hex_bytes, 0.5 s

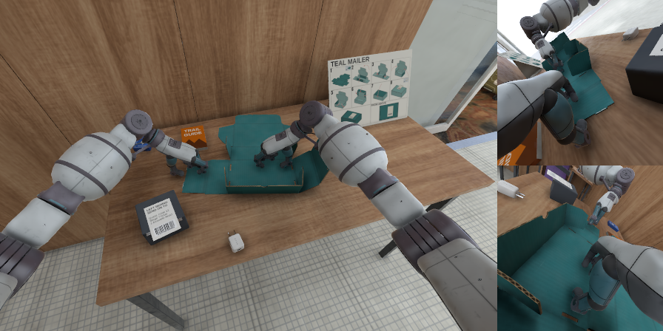R 91 640 584, -4 100 2, -100 -4 -2, 36, tips 22 20 139, 23 98 143, 9 54 93. L -215 641 546, 11 99 1, -99 11 0, 30, tips 24 -23 134, 24 -93 135, 8 -54 93. Base. Head 2 48. Camera 1450, 0 74 68, 100 0 0

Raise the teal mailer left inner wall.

800800800800800800A3F80080B8088017F78128008008007FC79C8A38067F2800BFC800800800800800800800800800800801803800800
